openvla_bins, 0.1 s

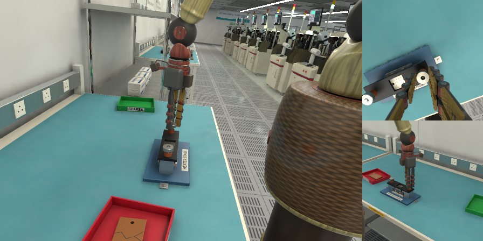R -29 3 773, -12 92 38, 39 -31 87, 27. Camera 1257, 11 -92 -38

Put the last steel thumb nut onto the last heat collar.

128 128 128 126 147 136 41
